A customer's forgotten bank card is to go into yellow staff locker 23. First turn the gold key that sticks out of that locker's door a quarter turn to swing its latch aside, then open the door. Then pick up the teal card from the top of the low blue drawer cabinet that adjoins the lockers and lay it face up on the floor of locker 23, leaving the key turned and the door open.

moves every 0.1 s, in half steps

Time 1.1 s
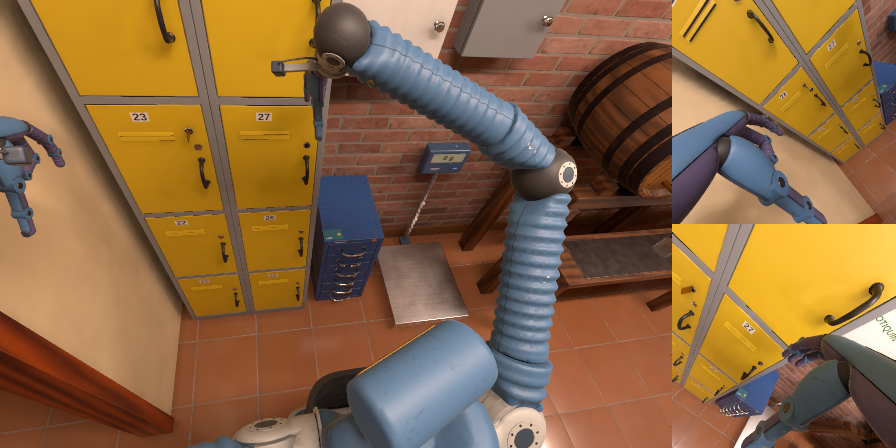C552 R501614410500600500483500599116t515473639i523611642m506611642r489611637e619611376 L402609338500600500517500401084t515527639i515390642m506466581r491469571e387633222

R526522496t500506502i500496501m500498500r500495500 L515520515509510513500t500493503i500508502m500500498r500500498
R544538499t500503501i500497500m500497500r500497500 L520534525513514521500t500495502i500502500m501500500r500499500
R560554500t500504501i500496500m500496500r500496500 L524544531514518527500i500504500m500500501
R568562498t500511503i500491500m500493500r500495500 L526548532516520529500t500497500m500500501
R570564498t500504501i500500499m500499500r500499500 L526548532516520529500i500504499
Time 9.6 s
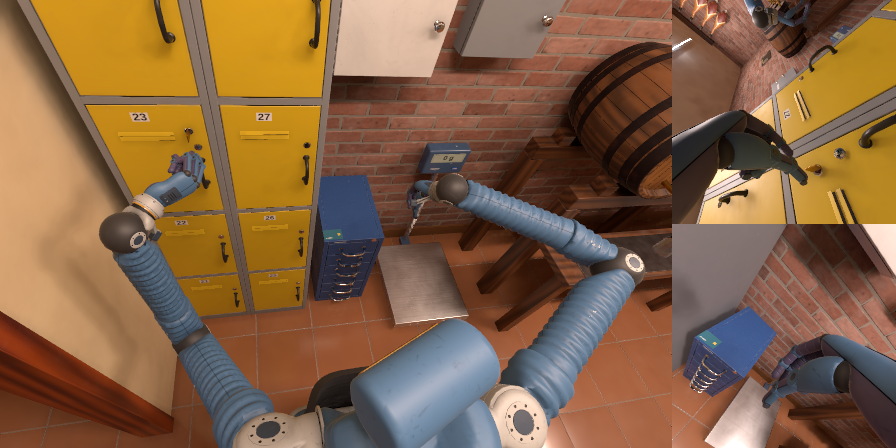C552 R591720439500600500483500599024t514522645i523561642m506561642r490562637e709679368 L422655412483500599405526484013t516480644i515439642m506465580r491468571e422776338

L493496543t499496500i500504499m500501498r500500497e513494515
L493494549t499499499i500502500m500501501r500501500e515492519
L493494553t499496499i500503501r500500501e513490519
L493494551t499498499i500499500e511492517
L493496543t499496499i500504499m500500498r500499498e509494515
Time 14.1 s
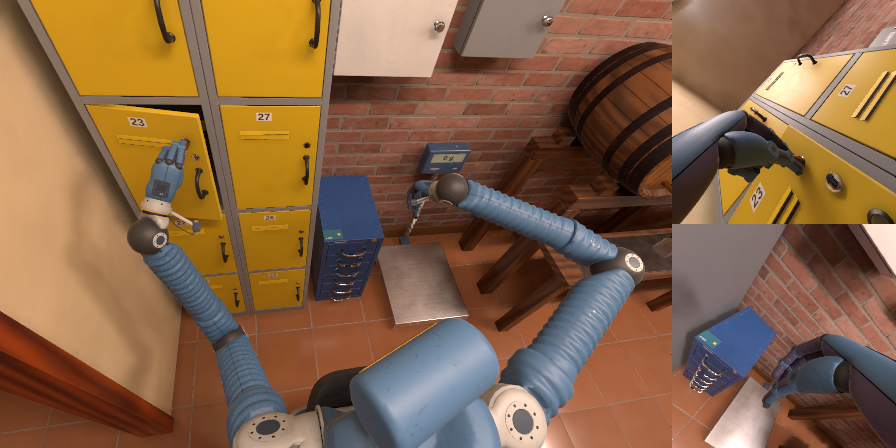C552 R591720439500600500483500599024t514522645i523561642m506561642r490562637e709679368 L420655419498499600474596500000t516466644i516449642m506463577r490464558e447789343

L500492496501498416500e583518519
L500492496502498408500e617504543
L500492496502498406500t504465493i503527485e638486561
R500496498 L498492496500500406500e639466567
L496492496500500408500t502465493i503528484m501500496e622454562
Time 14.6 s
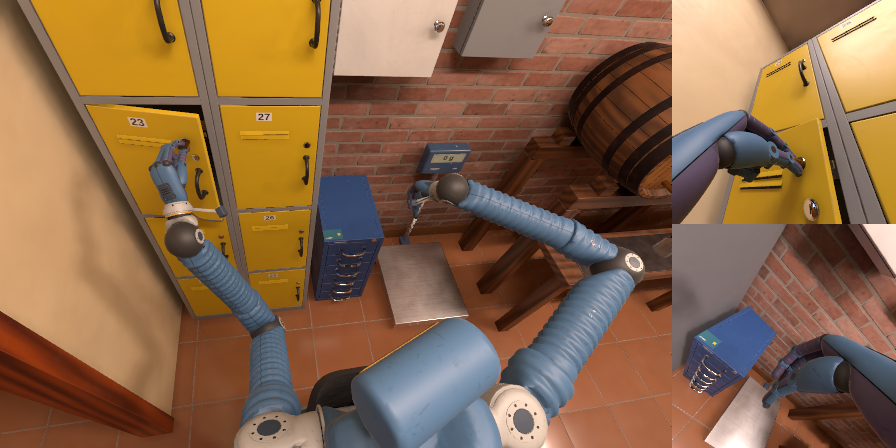C552 R591720440500600500483500599024t514522645i523561642m506561642r490562637e709679368 L420655419498499600553585502000t514468645i516450641m506464576r490464558e476789353

L494492496501498416500e591454552
L494494496499498428500e559458542
R496496496 L492494497498500444500e532464532
L492494499497500460500e515470523
L492494501495500478500e503482514
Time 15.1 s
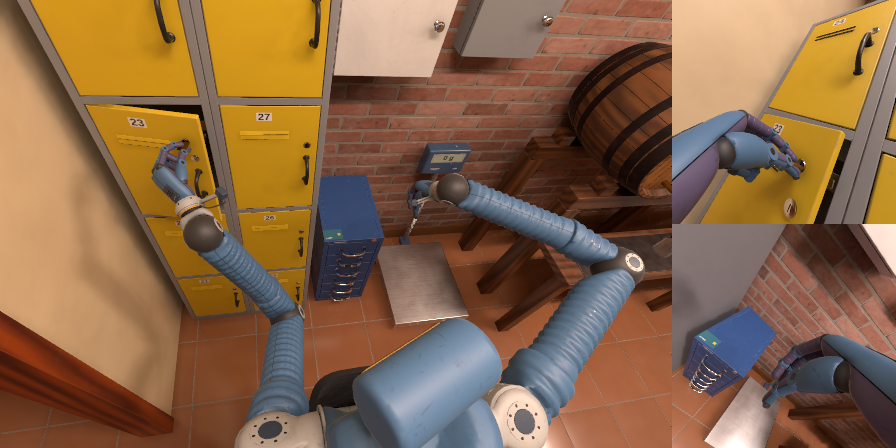C552 R591720439500600500483500599024t514522645i523561642m506561642r490562637e709679368 L421655418496497600588547504000t509469644i518451642m505464576r490464558e491780361

L492496501495500490500e499488508
hold
hold
L489494489493502508500e439518484
L486494475493504520500e381540455
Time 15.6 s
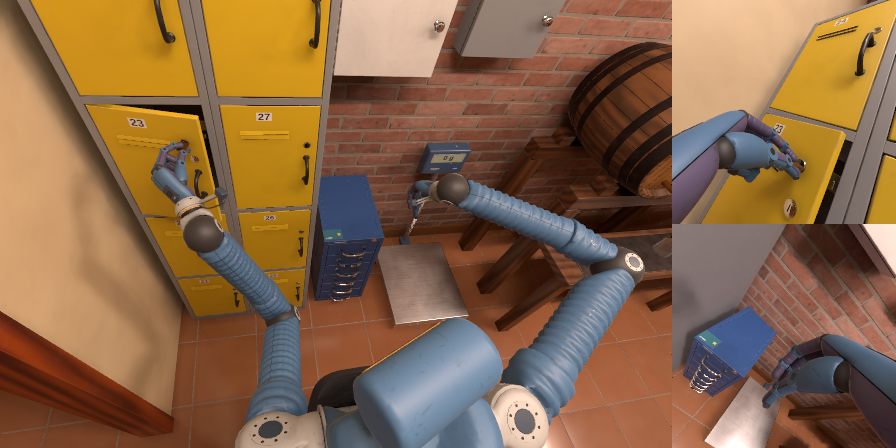C552 R591720440500600500483500598024t514522645i523561642m506561642r490562637e709679368 L420655417496497600586550504000t509469644i518451642m505464575r490464558e487782360

L482496461494506528500e348550433
L479496457494506532500e337544418
L479496459494506532500e332536404
L480496461494506532500e350524405
L478496461496506534500
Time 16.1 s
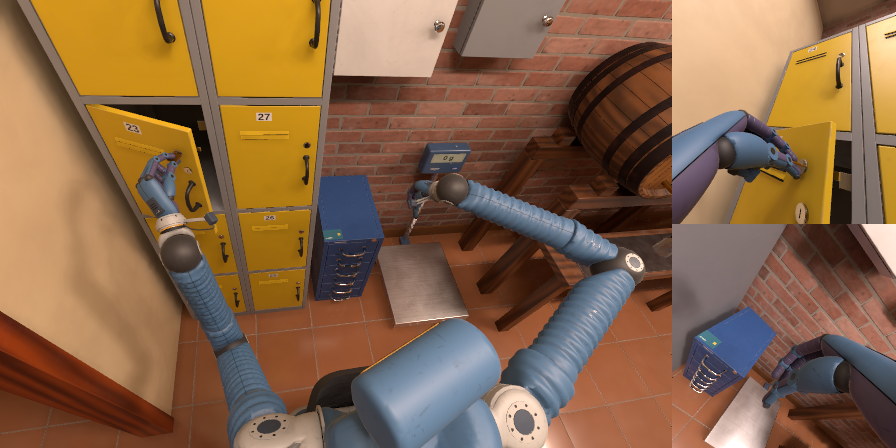C552 R591720439500600500483500599024t514522645i523561642m506561642r490562637e709679368 L417655406502498600568573501000t510469644i517453641m505464576r490464558e449793338

L478496461496506534500
L476496461496506534500
L474496462498506534500
L474496462498502534500
L474496464498498534500
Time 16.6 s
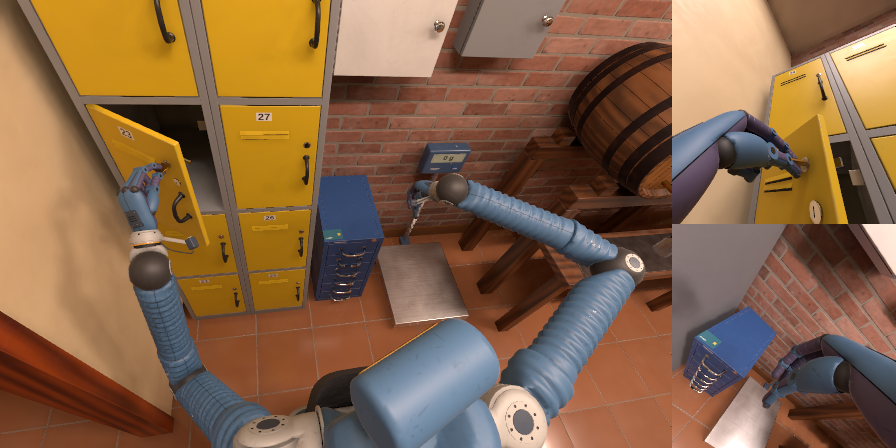C552 R591720439500600500483500599024t514522645i523561642m506561642r490562637e709679368 L412655397506498600543590499000t511468644i517453641m505464576r490464558e422795313

L474496466498494534500
L474496466498492532500
L478496469498492526500t505465493
L483494477497494520500t503474496i501520489m501500497
L491494487497496510500t501491500i500507497m500500499
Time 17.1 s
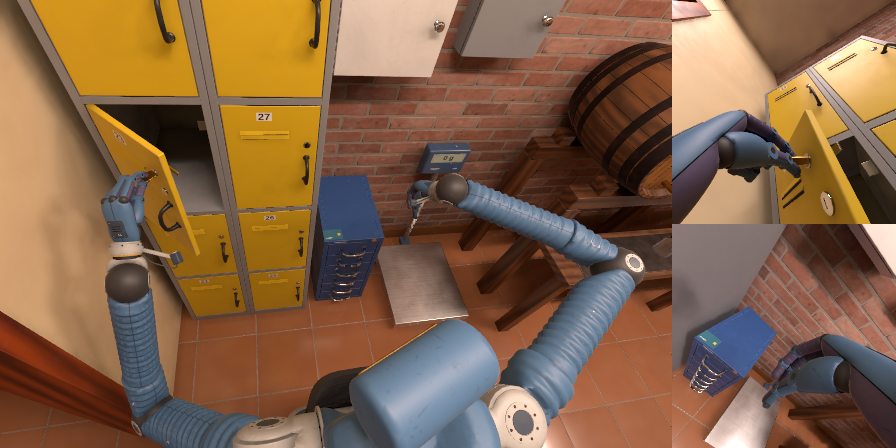C552 R591720439500600500483500599024t514522645i523561642m506561642r490562637e709679368 L406655390501498600521598501000t512468644i520453641m505464575r490464558e405791290

Lt500501500i499500500m500501500
Li497499500m500500499
Lt499500500m500500499
Lt499500500i500499499
Lt499501500i501497499
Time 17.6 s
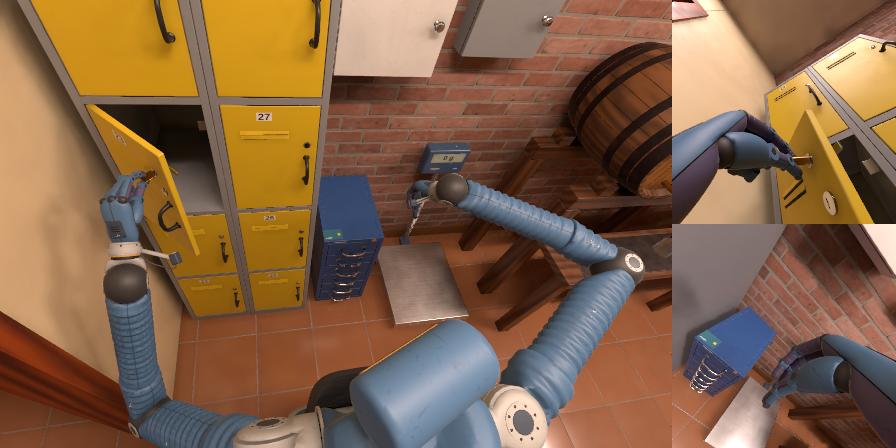C552 R591720439500600500483500599024t514522645i523561642m506561642r490562637e709679368 L406655389500499600521598500000t512471645i517450641m505464576r490464558e403790289

Lt498502500i500497499
Lt498502500
Lt498502500i500499501m500499500
L500498498t498502500
hold
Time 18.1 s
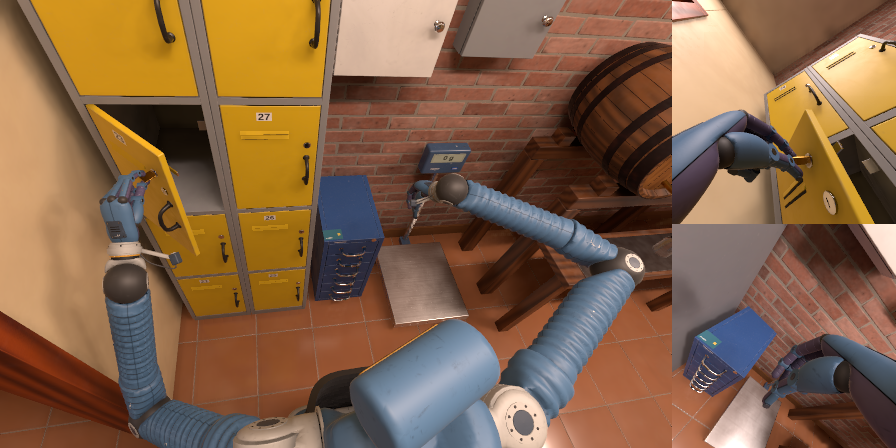C552 R591720439500600500483500599024t514522645i523561642m506561642r490562637e709679368 L406655389500500600521598500002t512473645i518447642m505464576r490464558e403790289

Lt499501499m500499500r500500501
Lt501501499i499498500m500500503r501502506
Lt502501499i498497500
Lt502501499r500502507
Lm500501503r500502506
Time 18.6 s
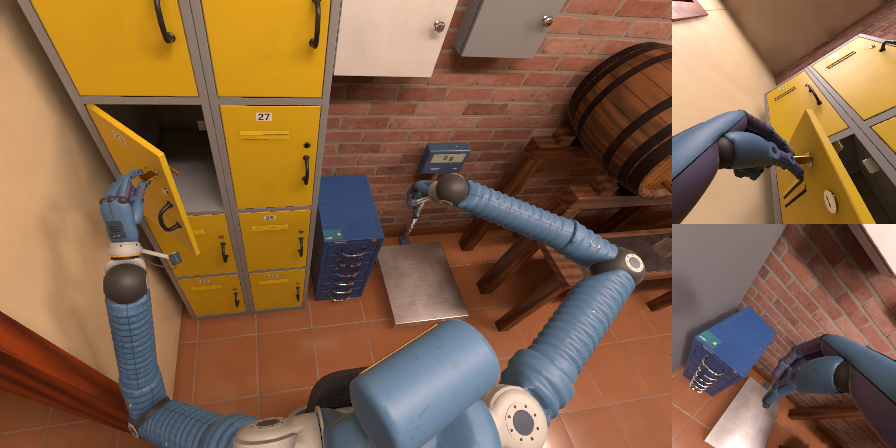C552 R591720439500600500483500599024t514522645i523561642m506561642r490562637e709679368 L406655390500500600521598500002t515472644i516444642m505464579r491467565e403790288

L504494498t500503499
Lt499503499
hold
Lt498503499
hold
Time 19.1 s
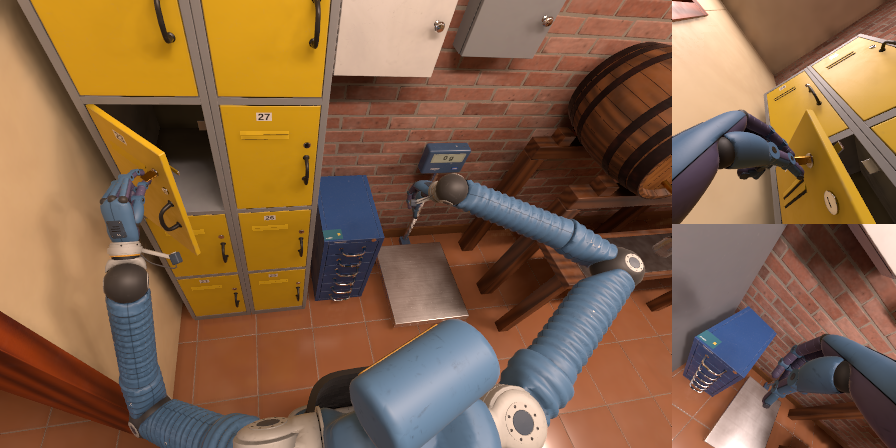C552 R591720439500600500483500599024t514522645i523561642m506561642r490562637e709679368 L406655390500500600521598500003t515472644i516444642m505465580r491468568e403790289

Lt498504500
L505498486t498503500
L510502467
L519508449500500504500t500500499i499499500m501500502r500501502
L530518440501498510500t501495500i500502499m501500500r500500501
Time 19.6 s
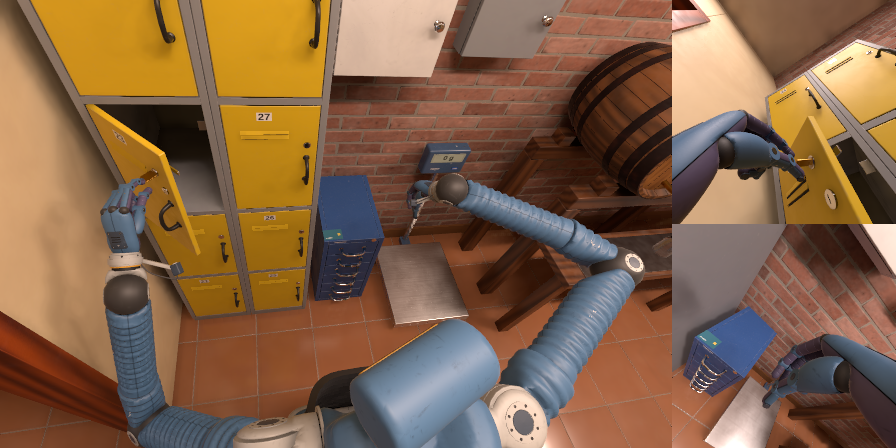C552 R591720439500600500483500599024t514522645i523561642m506561642r490562637e709679368 L409656382500500600519598500004t515473644i516444642m505466581r491469569e404791284

L543528449499498518500t501499499i499500500m500500501r500500502
L552538473498496528500t500500499m500500501r500500501
L560544494498496536500t500496500i500502500m500500499r500500499
L561546506498496538500t499499499i500500501m500500501r500501500
L559544510498496538500t499497499i500503500
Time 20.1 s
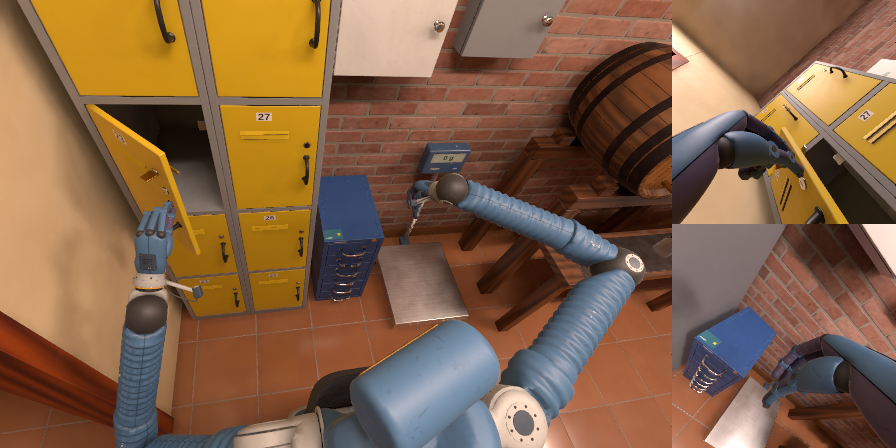C552 R591720439500600500483500599024t514522645i523561642m506561642r490562637e709679368 L423668378496500600491600499000t516469644i516444642m505465580r491469570e402793264

L555544513498496538500i500504500r500500501
L540540528500498536500i500505500
L515532549500498528500t499497500i500502499
L486522567499498518500t499496500i500503499m500500498r500499497
L462508572499500508500t499501500i500501500m500500501r501500500
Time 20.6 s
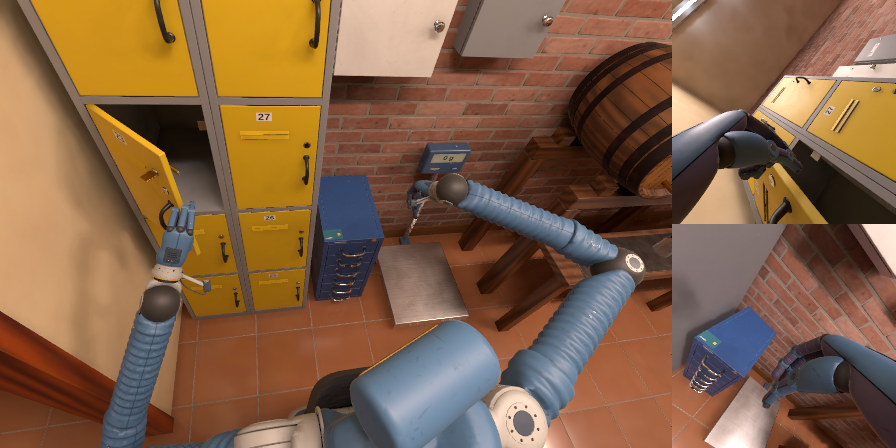C552 R591720439500600500483500599024t514522645i523561642m506561642r490562637e709679368 L427677391493499600466594498000t516465644i516449641m505465580r491468569e395786255

L447498557498496504500t498502500r500500501
L444496528500488500500
L447496491500482500500
L442498470500476498500
L439498460498474498500t496502500
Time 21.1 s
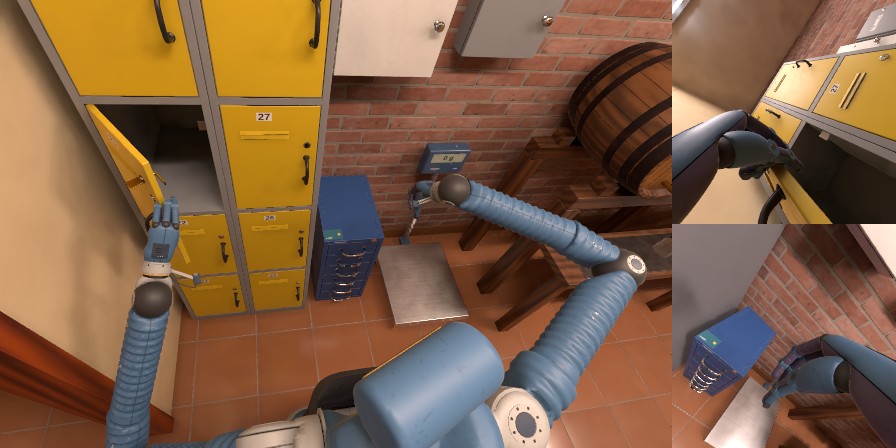C552 R592720439500600500483500599024t514522645i523561642m506561642r490562637e709680368 L415676390477498597466594494000t519465644i516450642m506465578r491469570e398788258

R494498502500500500500 L441500458498472498500t495502500m500501504
L441500456498468500500t493503500
L443500457498466500500t494504500m500501505
R500496496 L445498459498466498500t494504499i499500500m501501505
L445498461500466498500
